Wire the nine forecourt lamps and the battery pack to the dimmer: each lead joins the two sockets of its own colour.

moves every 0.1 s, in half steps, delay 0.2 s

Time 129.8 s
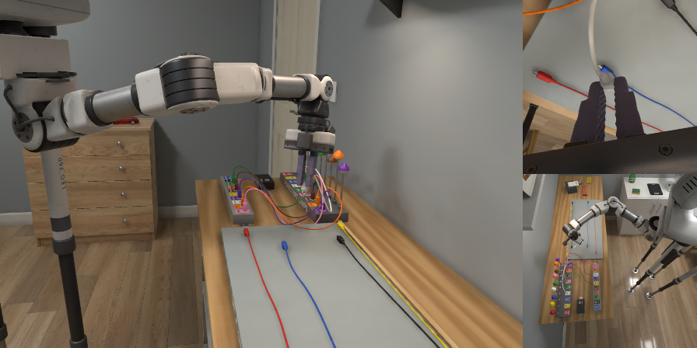C516 R524571485495599488585498447011e468510420

R415502609540554460500
R416502607535550459500e499506494
R418508604530548455500e524528528
R422514599526548455500e541516570
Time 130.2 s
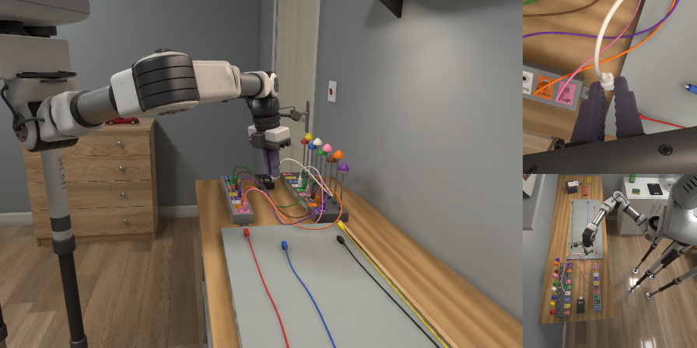C516 R506571507523596514557498418011e464509413

R430532588521542458500e546504606
R442554572516534465500
R463574547511524476500
R481582523504512488500
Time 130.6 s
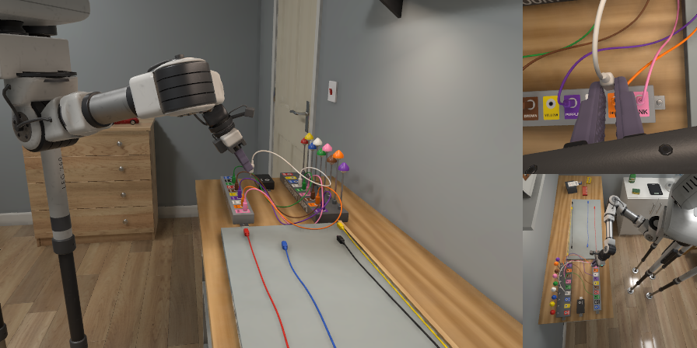C516 R490576526556581517529500404011e473512432

R494568508501504496500
R499546502
R500524500
hold
